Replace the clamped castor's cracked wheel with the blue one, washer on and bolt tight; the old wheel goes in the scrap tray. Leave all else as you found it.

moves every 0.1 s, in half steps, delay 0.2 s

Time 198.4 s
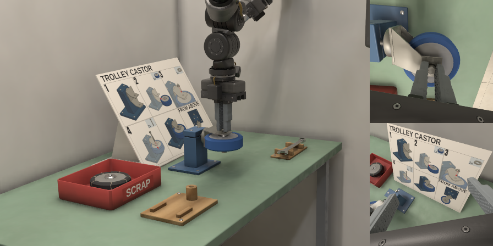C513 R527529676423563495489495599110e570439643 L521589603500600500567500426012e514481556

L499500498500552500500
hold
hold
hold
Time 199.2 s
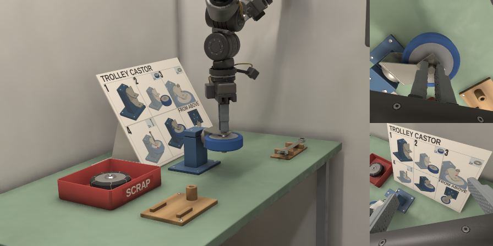C513 R527529676423563495489495599110e570439643 L521589603500600500511500401012e514480556

L500500500500492500500
L500500500500458500500
L500500500500418500500
L500500500500390500500
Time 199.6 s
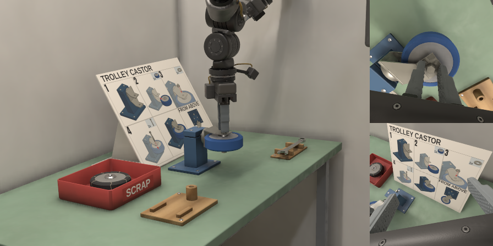C513 R527529676423563495489495599110e570439643 L521589603500600499515499401021e514480556

L500500500500380500500
L502500499500378500500
L500500500501376502500
L500500500501376502500
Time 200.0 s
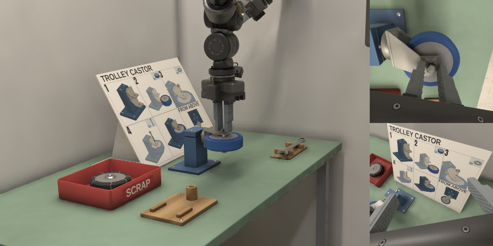C513 R527529676423563495489495599110e570439643 L521589603500600499576499435021e512485554

L500500500501376502500
L500500500500378500500
L502500499500378500500
L502500499500376500500e499518496
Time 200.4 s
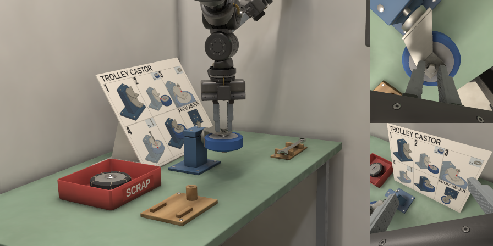C513 R527529676423563495489495599110e570439643 L521589603500600500599500510021e510491550

L500500500498376501500e501506502
L500500500498376501500e501502504
L500500500500376500500e500504500
L500498500501378502500e500496500
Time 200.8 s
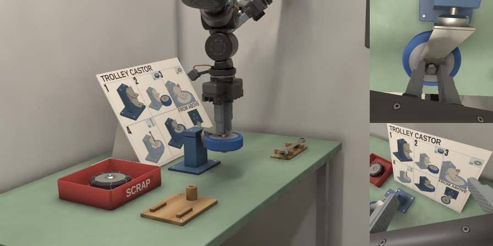C513 R527529676423563495489495599110e570439643 L521589603500600499560500580021e510495549

L499500498500376500500
L500500500500376500500e500498500
L500500500500376500500e500498500
L501498502501378502500e501490502
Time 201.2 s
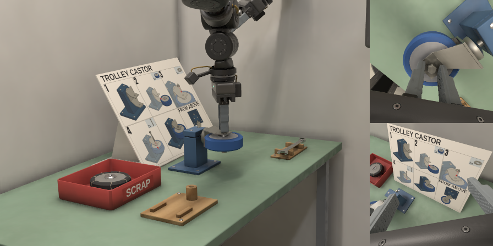C513 R527529676423563495489495599110e570439643 L521589603500600500484500599021e510496549

L502500499500376500500e499502498
L501500497500376500500e500500504
L499500498500376500500e500498500
L500500500500376500500e501500502
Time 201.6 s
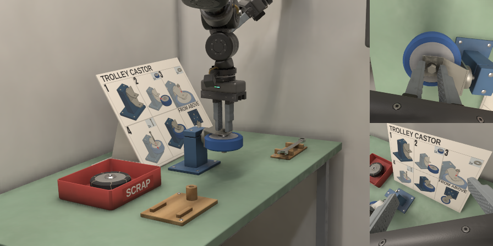C513 R527529676423563495489495599110e570439643 L521589603500600500423500564021e510496549

L500500500500376500500e501500502
L502500499500380500500e500504500
L500498500500390500500
L500500500500426500500
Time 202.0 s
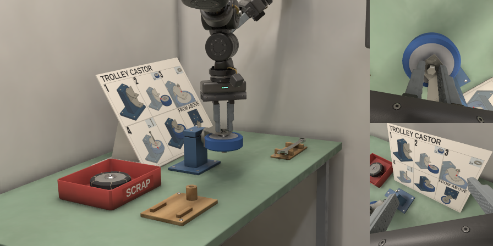C513 R527529676423563495489495599110e570439643 L521589603500600500402500478021e510496549

hold
hold
L500500500500500500479
hold
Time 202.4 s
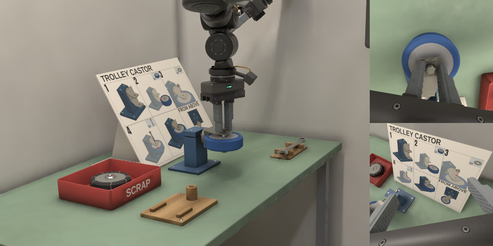C513 R527529676423563495489495599110e570439643 L521589603500600500420500440021e510498549

hold
hold
L500498500500508500500
L500500500500542500500
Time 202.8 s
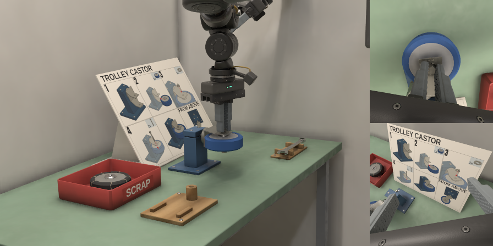C513 R527529676423563495489495599110e570439643 L521589603500600500420500440012e510498549

L500500500500582500500e502476510
L500500500500612500500
L502500499500620500500
L502500499500622500500e504466511
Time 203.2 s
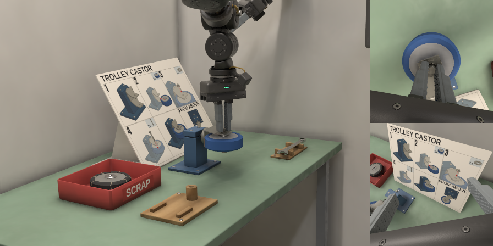C513 R527529676423563495489495599110e570439643 L521589603500600500405500470012e510496549

L502500499499622498500
L502500499499624498500
L502500499500624500500
L502500499500624500500e508466516
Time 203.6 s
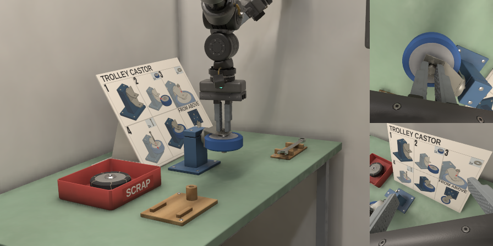C513 R527529676423563495489495599110e570439643 L521589603500600500412500548012e511489551

L502500499500624500500
L502500499500624500500
L502500499500624500500e508484510
L502500499500624500500e504492505
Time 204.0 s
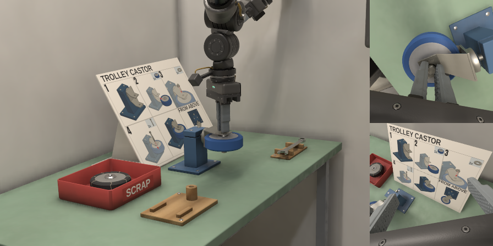C513 R527529676423563495489495599110e570439643 L521589603500600500476500597012e513483554

L502500499500624500500e500500500
L501500497500622500500e499504498
L501500497500624500500e499504498
L501500497499622498500
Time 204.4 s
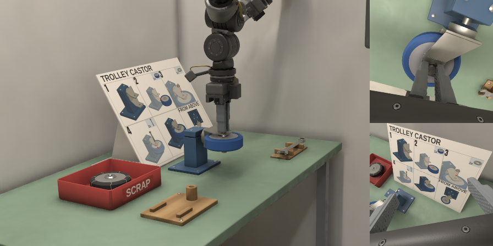C513 R527529676423563495489495599110e570439643 L521589603500600500545500589012e514481556

L501500497499624498500e501496502
L501500497500624500500e500502500
L501500497500624500500e497502497
L501500497500622500500e499506498
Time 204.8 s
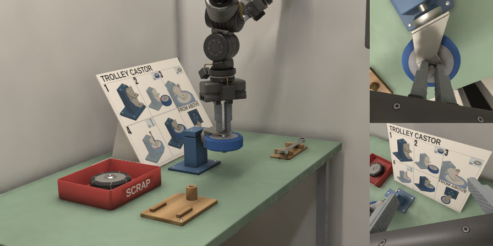C513 R527529676423563495489495599110e570439643 L521589603500600500598500519012e514480556

L501500497500624500500e499506498
L501500497500624500500e499504498
L501500497500624500500e500498500
L501500497500620500500
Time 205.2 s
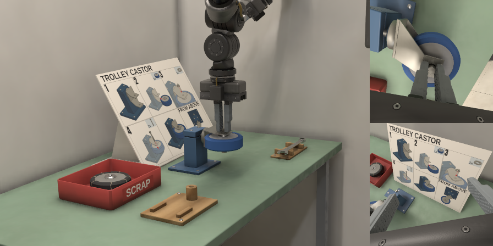C513 R527529676423563495489495599110e570439643 L521590603500600500581500441012e513481555

L501500497500610500500
L501500497498572501500
hold
L499500498498506501500
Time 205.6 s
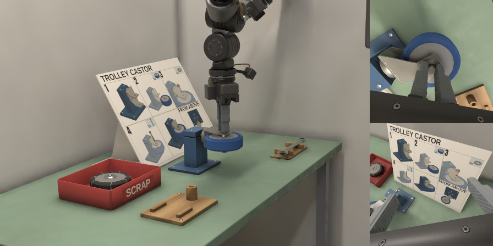C513 R527529676423563495489495599110e570439643 L521590603500600500518500402012e514479556

hold
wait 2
L501500497500500500510
L501500497500500500509
hold
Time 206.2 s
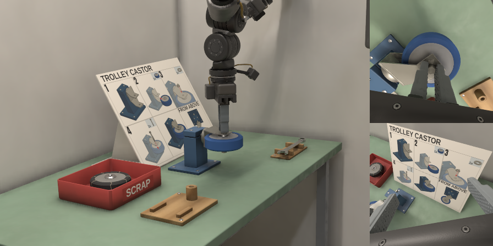C513 R527529676423563495489495599110e570439643 L521590603500600500512500401012e515478557

hold
L500498500500476500500
L501498502500436500500
L499500503500402500500
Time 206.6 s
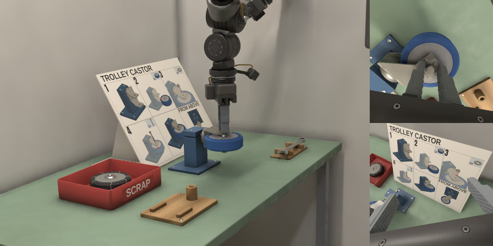C513 R527529676423563495489495599110e570439643 L521590603500600500511500401021e515478557

L498500501500384500500
L499500498500378500500
L500500500500374500500
L502500499500376500500
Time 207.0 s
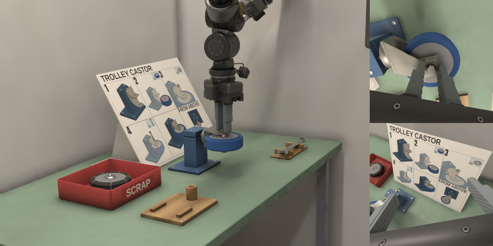C513 R527529676423563495489495599110e570439643 L521590603500600499560499420021e513482555

L500500500501376502500
L500500500501378502500
L500502500500376500500
L500500500500376500500
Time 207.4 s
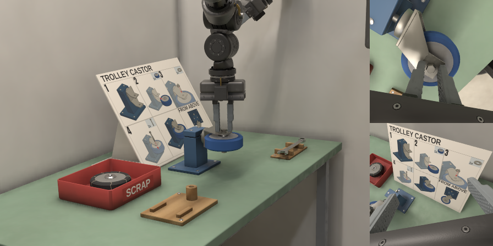C513 R527529676423563495489495599110e570439643 L521589603500600500599500490021e511489552

L500500500500376500500
L502500499498376501500e501512497
L500500500498378501500
L500500500500378500500e501496502
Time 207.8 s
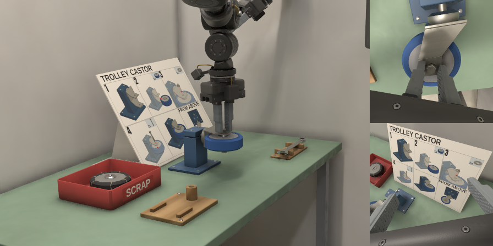C513 R527529676423563495489495599110e570439643 L521590603500600500575500566021e510496549

L502500499500376500500e499498498
L500498500501376502500e500492500
L502500499500376500500e500502500
L500500500500376500500e499500498
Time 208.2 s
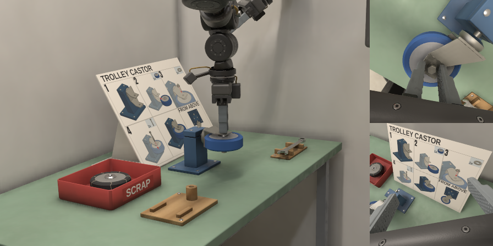C513 R527529676423563495489495599110e570439643 L521589603500600500504500600021e510496549

L499500498500376500500e500498504
L500500500498378501500e502500499
L500498500500378500500e500500500
L500500500500376500500e500502500
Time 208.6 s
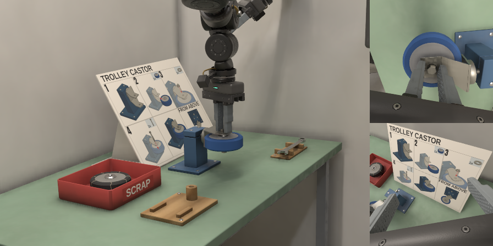C513 R527529676423563495489495599110e570439643 L521590603500600500430500571021e510496549

L500500500500376500500e500496500
L500500500500378500500e500502500
L500500500500382500500e500500500
L501502497500406500500
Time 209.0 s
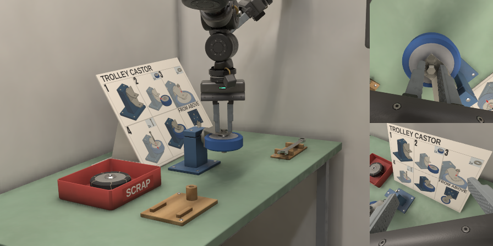C513 R527529676423563495489495599110e570439643 L521590603500600500400500498021e510496549

L500498500500448500500
hold
L500498500500498500500
L500500500500500500479
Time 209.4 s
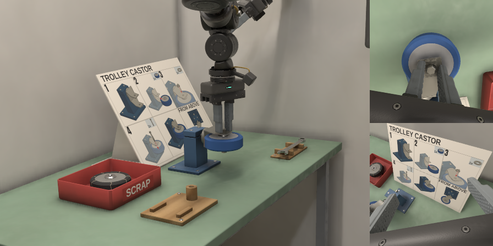C513 R527529676423563495489495599110e570439643 L521590603500600500419500441021e510497549

hold
L500500500
hold
L500500500500524500500e501486502
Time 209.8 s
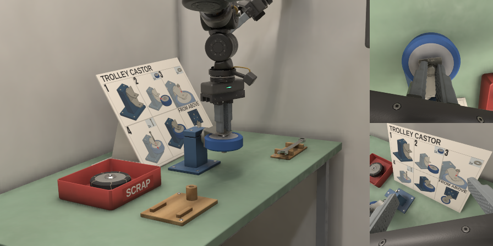C513 R527529676423563495489495599110e570439643 L521590603500600500420500440012e510497549

L500500500500564500500
L500500500500598500500
L500500500500616500500
L500500500500622500500e505466513
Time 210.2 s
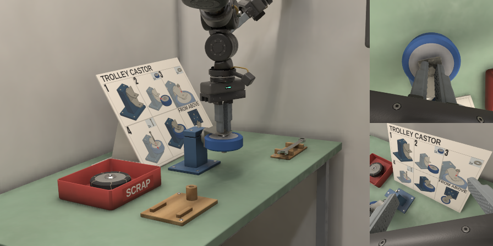C513 R527529676423563495489495599110e570439643 L521590603500600500415500448012e510495550

L502500499500624500500
L502500499500624500500
L502500499500624500500e508464516
L502500499500624500500
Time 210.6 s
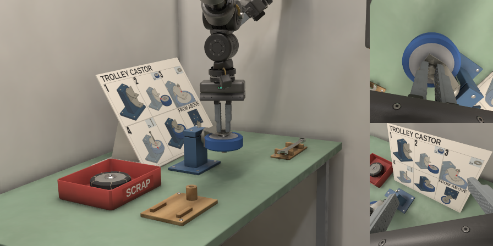C513 R527529676423563495489495599110e570439643 L521590603500600500405500530012e511489552

L502500499500624500500
L502500499500622500500e506480509
L502500499500622500500
L502500499500624500500e504494505
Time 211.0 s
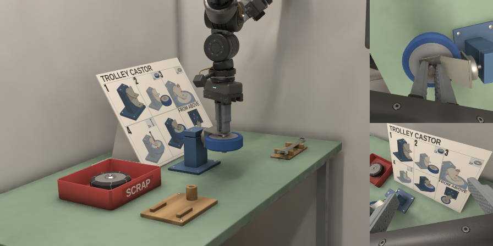C513 R527529676423563495489495599110e570439643 L521590603500600500457500590012e513483555

L502500499500624500500e497504497
L502500499500624500500
L501500497499624498500e500500500
L501500497499624498500e500500500
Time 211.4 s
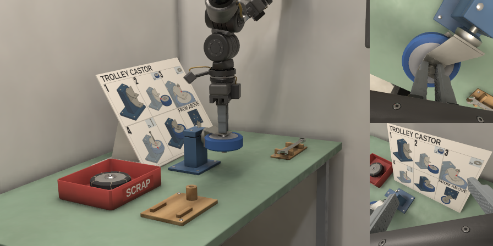C513 R527529676423563495489495599110e570439643 L521590603500600500526500597012e514481556

L501500497500624500500e496506495
L501500497500624500500e497504497
L501500497500622500500e500502500
L501500497500622500500e500498500
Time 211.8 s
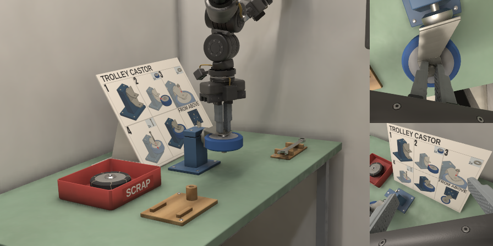C513 R527529676423563495489495599110e570439643 L521590603500600500593500538012e514481556

L501500497500622500500e499504498
L501500497498624501500e500506500
L501500497498624501500
L501500497500622500500e500498500
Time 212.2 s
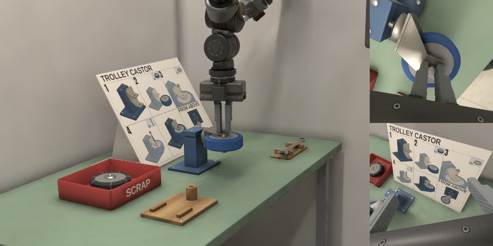C513 R527529676423563495489495599110e570439643 L521590603500600500591500459012e514481556

L501500497499618498500
L499500498499594498500e500498500
L499500498500552500500
L499500498500518500500
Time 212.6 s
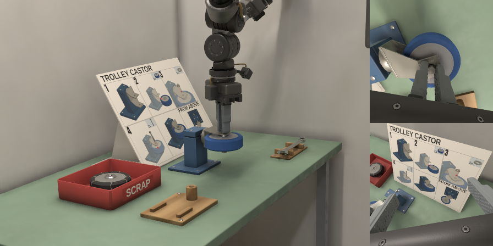C513 R527529676423563495489495599110e570439643 L521590603500600500534500406012e514481556

hold
hold
L499500498500500500510
L499500498500500500509
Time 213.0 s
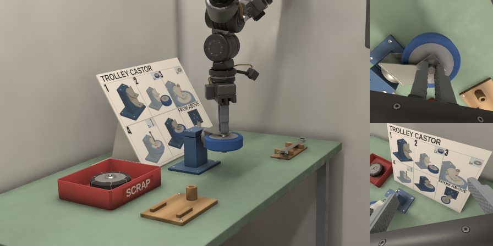C513 R527529676423563495489495599110e570439643 L521590603500600500511500401012e514480556

hold
hold
L502500499500492500500
L502500499500458500500
L500500500500418500500
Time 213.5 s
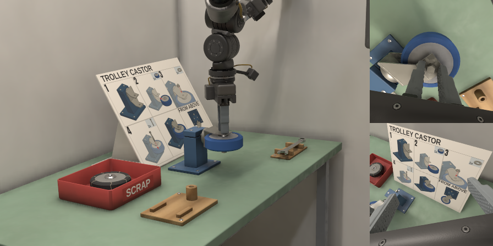C513 R527529676423563495489495599110e570439643 L521590603500600500511500401021e514480556

L500500500500390500500
L500500500498380501500
L500500500498378501500
L500500500501376502500
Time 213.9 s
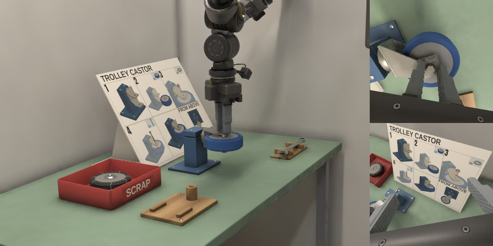C513 R527529676423563495489495599110e570439643 L521590603500600500553500415021e512484554

L500500500501376502500
L500500500500376500500
L500500500500376500500
L502500499500376500500
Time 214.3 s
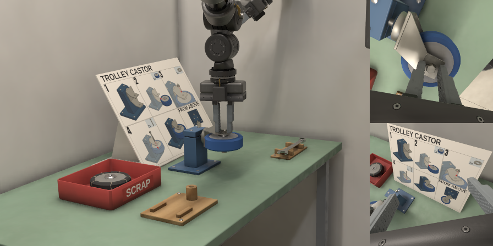C513 R527529676423563495489495599110e570439643 L521590603500600500598500480021e511490551

L500500500500376500500e499524496
L498500501498376501500e501508497
L500500500498376501500e502500499
L502500499499378503500e502496499
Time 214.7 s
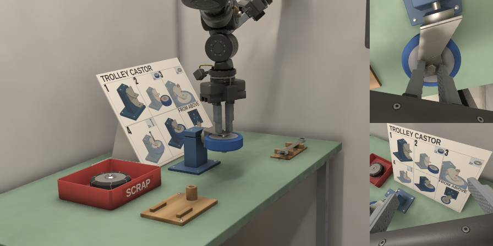C513 R527529676423563495489495599110e570439643 L521590603500600500582500558021e510496549

L502500499501376502500e499502498
L502500499500376500500e499500498
L500500500500376500500e500498500
L498498501500376500500e500498500
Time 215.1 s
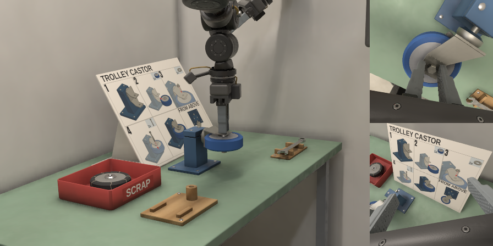C513 R527529676423563495489495599110e570439643 L521590603500600499524501597021e510496549

L500500500500376500500e500500500
L500500500500376500500e499502498
L500500500500376500500e500496500
L500500500500376500500
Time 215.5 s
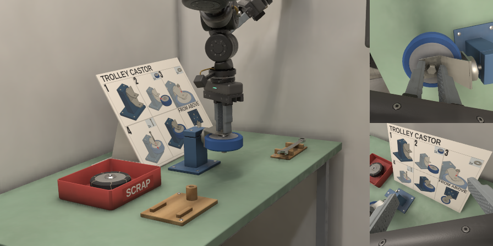C513 R527529676423563495489495599110e570439643 L521590603500600500438500578021e510496549

L500498500500378500500e500500500
L501502497498378501500e501500504
L500498500498380501500e501490504
L502500499500390500500
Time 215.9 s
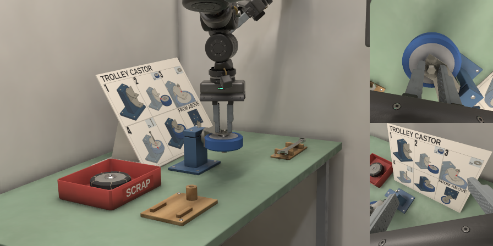C513 R527529676423563495489495599110e570439643 L521590603500600500400500509021e510497549

L500498500500426500500
L501502497500466500500
hold
L500500500500500500479
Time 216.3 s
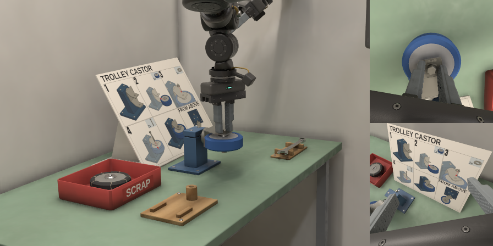C513 R527529676423563495489495599110e570439643 L521590603500600499418500443021e510498549

hold
hold
hold
L499500498500506500500
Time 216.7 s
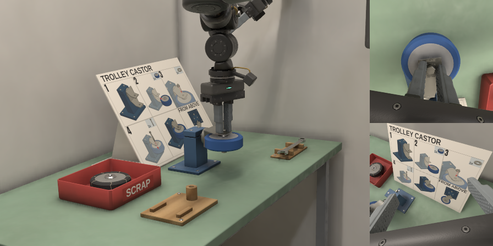C513 R527529676423563495489495599110e570439643 L521590603500600499420500440013e510498549

L500500500500538500500e501484502
L500502500500576500500
L502502499500606500500
L502502499500616500500e503470507
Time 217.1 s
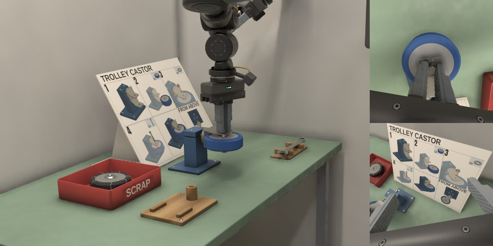C513 R527529676423563495489495599110e570439643 L521590603500600499416500446012e510497549

L502502499500622500500
L502502499499622498500
L502502499499624498500e508466516
L502502499500624500500
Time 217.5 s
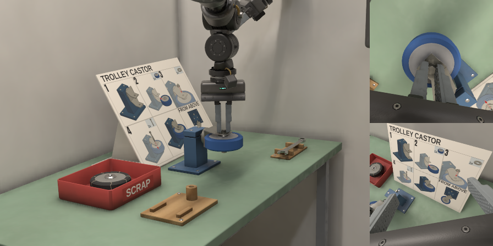C513 R527529676423563495489495599110e570439643 L521590603500600500401500516012e511491551

L502502499500624500500
L502502499500624500500
L502502499500624500500
L502502499500624500500e509482512
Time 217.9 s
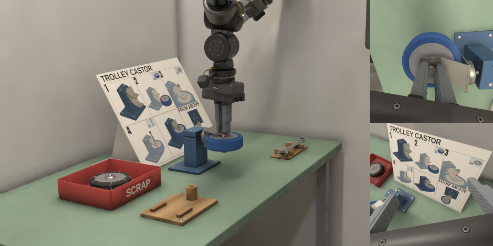C513 R527529676423563495489495599110e570439643 L521590603500600500436500577012e512485553

L502502499500624500500e504496505
L501502497500624500500e503500503
L501502497500624500500e500500500
L501502497500624500500e499506498
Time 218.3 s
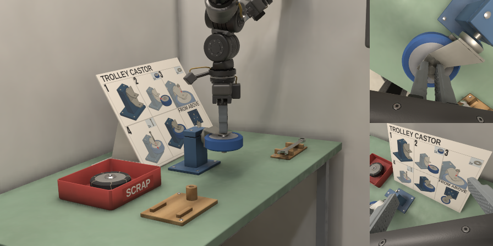C513 R527529676423563495489495599110e570439643 L521590603500600500521500598012e514481555

L501502497498624501500e497504499
L501502497497624499500e498504501
L501502497499624498500e500504500
L501502497500624500500e500500500
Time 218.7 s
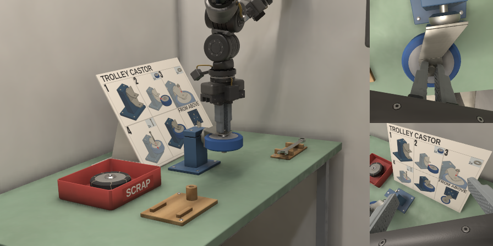C513 R527529676423563495489495599110e570439643 L521590603500600500580500560012e513482555

L501502497500624500500e500500500
L501502497500622500500e499506498
L501502497500616500500
L501502497500604500500e499508498
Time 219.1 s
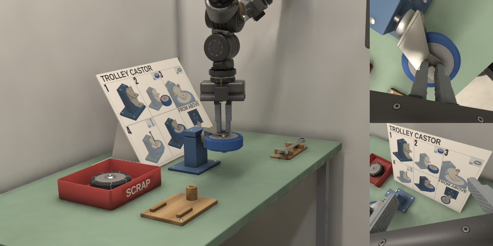C513 R527529676423563495489495599110e570439643 L521590603500600500596500472012e514481555

L501502497498568501500
hold
L501502497500508500500
hold
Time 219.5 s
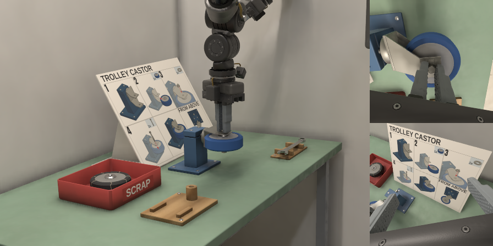C513 R527529676423563495489495599110e570439643 L521590603500600500560500420012e513482555

hold
hold
L501502497500498500528
hold
